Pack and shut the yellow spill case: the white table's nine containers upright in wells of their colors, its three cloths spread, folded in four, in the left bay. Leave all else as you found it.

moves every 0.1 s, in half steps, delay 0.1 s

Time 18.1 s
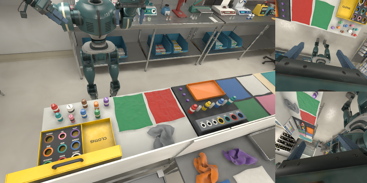C552 R417604438570570514444542571110e330586484 L503590430499600501405499470110e516571494

R512470479576554454500
R506468471585552452500
R503468463594548451500
R496472455601542449500
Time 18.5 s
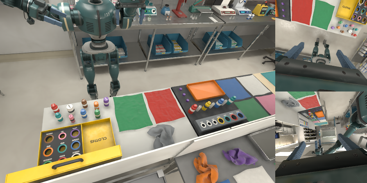C552 R420597433594534509489503599110e323596485 L503590430499600500405499470110e516571494

R490478450608536447500
R486486446613530447500
R484498442619522446500e481564494
R483514436623516444500e485572487
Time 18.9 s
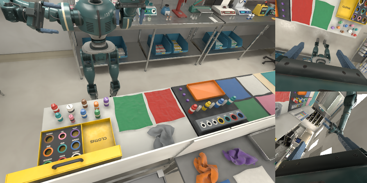C552 R418592422600494492502430572110e318608485 L503590430499600500405499470110e516571494

R486532433627512443500e490574484 L500500500
R493550434629506441500e494570482
R501568438630502442500e500564479
R512590439633502445500e505568475
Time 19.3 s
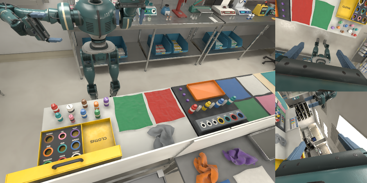C552 R416598408590473466467407487110e316623482 L503590430499600501405500470110e516571494

R524612447634502451500
R532628459626504460500
R539630473613508472500
R539630485598512486500e525554464
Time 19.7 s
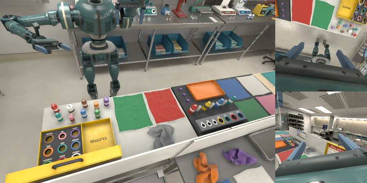C552 R420621397581487443441474423110e318638475 L503590430499600501405500470110e516571494

R534622494581514500500e525540464
R528614500566514509500e528534464
R523608507557514517500e531532463
R517598511550514521500e533528465
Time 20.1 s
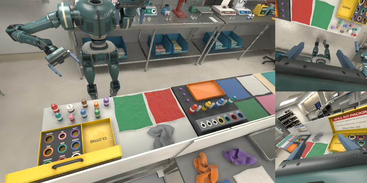C552 R428648395575523438434525429110e324648467 L503590430499600500405499470110e516572494

R511588515543512523500e531524466
R507580519538512527500e531520466
R503572524534510528500
R499564526531510529500
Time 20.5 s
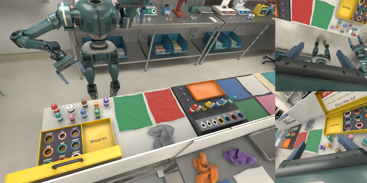C552 R431666397565551444424534444110e331654460 L503590430499600500405499470110e516571494

R495556527528510529500
R494548529524508528500
R492540528521508528500
R491532526518508525500
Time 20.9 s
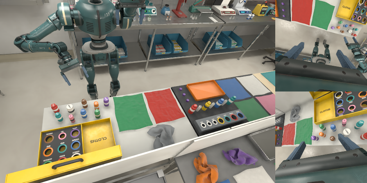C552 R431680404545577455413526459110e338657454 L503590430499600500405499470110e516571494

R489524525515506526500e526496475
R489520522512506523500
R489516519509506521500
R489512517509506518500
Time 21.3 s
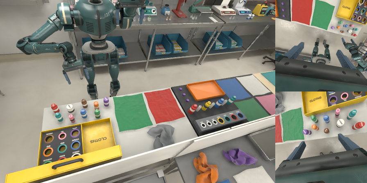C552 R428686409527589462407514466110e343657449 L503590430499600500405499470110e516571494

R488508514507504516500
R491506511506502515500
R494504508504502511500
R495502506502502507500
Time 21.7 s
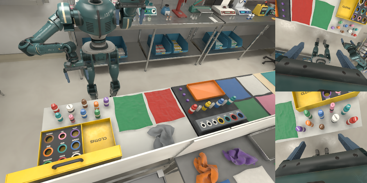C552 R426688412514593466405503469110e347657446 L503590430499600500405499470110e516571494

R496500505502502504500
hold
hold
hold
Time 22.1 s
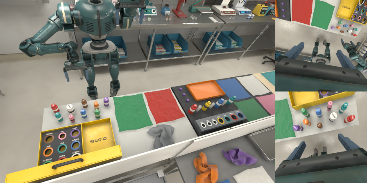C552 R425688413510594467404500471110e348657445 L503590430499600500405499470110e516571494

B504500500
B514499500
R501502498 B528498500
B542496500
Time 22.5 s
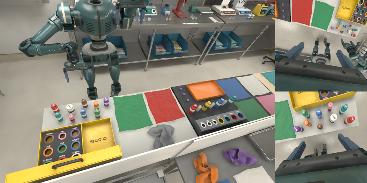C552 R426688411511594467404500471110e349657443 L504590429499600500405499470110e516571492

B552496499
B558495499
B561495499
B559496500
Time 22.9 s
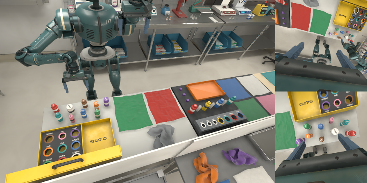C552 R431688387510594467404500471110e353657422 L509590404499600500405499470110e521571471

B554496500
B545497499
B533497499
B520498500
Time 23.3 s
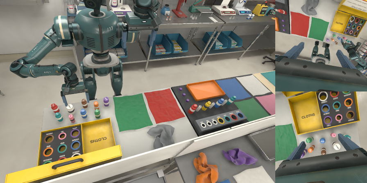C552 R436689365510594468404500471110e359657399 L514590381499600501404499470110e526571448

hold
hold
hold
hold
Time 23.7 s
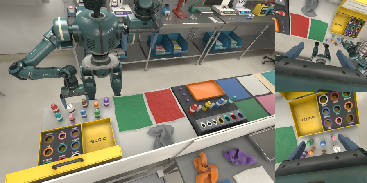C552 R436688362510594467404500471110e360657394 L514590379499600501404499470110e527571443

hold
hold
hold
R514506509498498499460
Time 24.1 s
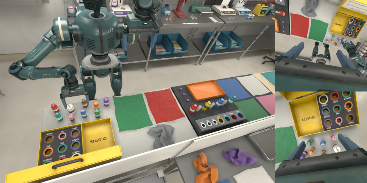C552 R436689362510594467404500471110e360657395 L514590379499600501404499470110e527571443

R530514517496494499460
R550524527494490498460
R562528535493488496460
R567532538491488498462
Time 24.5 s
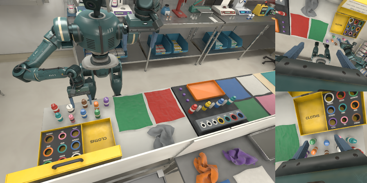C552 R444692367513593465406501466081e363660393 L514590379499600501404499470110e527571443

R566536537491488498500
R557550532494490498500
R542564525496492499500
R524574515
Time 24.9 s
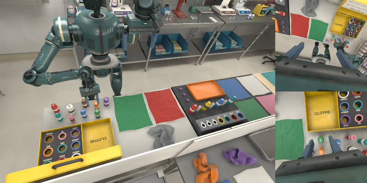C552 R457702374517590461409500458048e373667392 L514590379499600500404499470110e527571443

R508578506
R502564501e494516513
R500540500
R500518500
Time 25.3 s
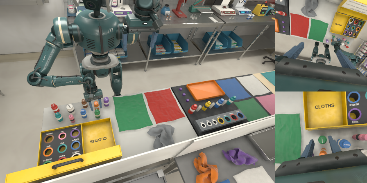C552 R459716375518590461409499457048e375673395 L514590379499600500404499470110e527571443

hold
hold
hold
R498508499
R500518497
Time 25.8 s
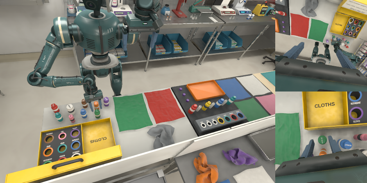C552 R459718375518590461410500457048e374674396 L514590379499600500404499470110e527571443

R500528497
R500534497500500497500
R498530499
R498520499
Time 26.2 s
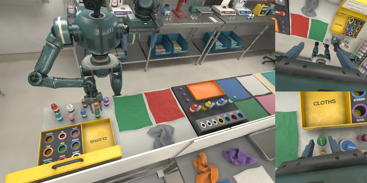C552 R459723375519590461409500457048e374676398 L514590379499600500404499470110e527571443

hold
hold
R500500500500498500495
hold
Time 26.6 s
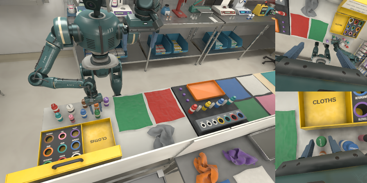C552 R459726375519590461410501457048e373676398 L514590379499600500404499470110e527571443

R500500500500500500495
hold
R500500500500500500495
hold
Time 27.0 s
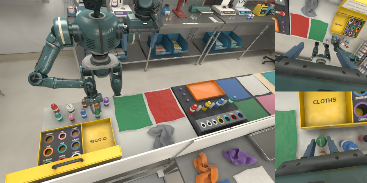C552 R459726375519590461410501457035e373676398 L514590379499600500404499470110e527571443

R500500500500500500495
hold
R500502500500500500495
hold
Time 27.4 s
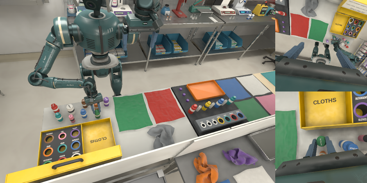C552 R459725375519590461410501457027e373676398 L514590379499600500404499470110e527571443

R500504500500500500495
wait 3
R498484499
R498460499
R501430498
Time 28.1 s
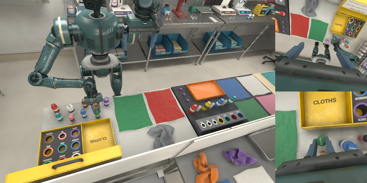C552 R459725375519590461410500457026e373676398 L514590379499600500404499470110e527571443

R500412497
R493408489e502460473
R484416473502502501500
R469442450502506501500
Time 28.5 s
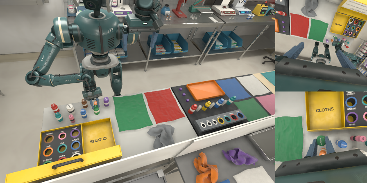C552 R458707374519590461410501457026e374670394 L514590379499600500404499470110e527571443

R457470430500510500500
R449492420500510500500
R448500419499510502500
R449504418499510502500
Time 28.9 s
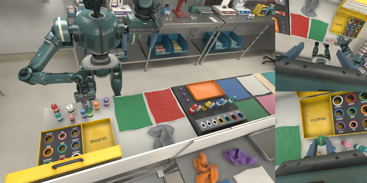C552 R451699362517590460408501462026e368664393 L514590379499600500404499470110e527572443

R449504418498510499500
R446504418500510500500
R446504418500510500500
R448504419500510500500e494484498
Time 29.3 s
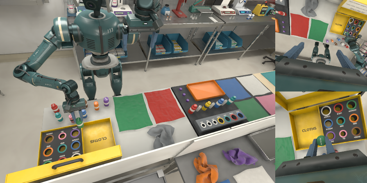C552 R439700342513590459405500469026e363661394 L514590379499600500404499470110e527572443

R449502420499510502500e500484494
R449502418499510502500e505488491
R451504419500510500500
R448504419500510500500
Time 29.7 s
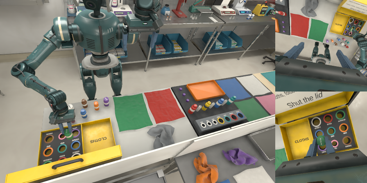C552 R427701324510590458403500477026e363658393 L514590379499600500404499470110e527571443

R449502420500510500500
R451502419498510499500
R451504419499510502500
R449506420499510502500
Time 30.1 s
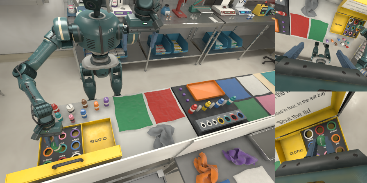C552 R416702306507590458401501484026e368656390 L514590379499600500404499470110e527572443

R454514424499510502500
R464540443500508500500
R479564463
R490564484
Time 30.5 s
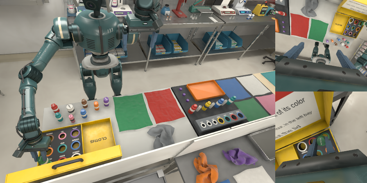C552 R406706291504590458400500491026e379655385 L514590379499600500404499470110e527572443

R498548496
R502524501
hold
hold
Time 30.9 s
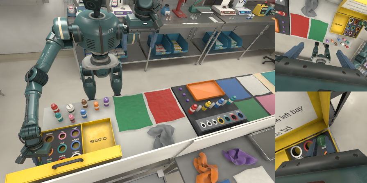C552 R404716288504590457400500491026e384657384 L514590379499600500404499470110e527572443

R502500501
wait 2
R499500502
R497500503
R497500503
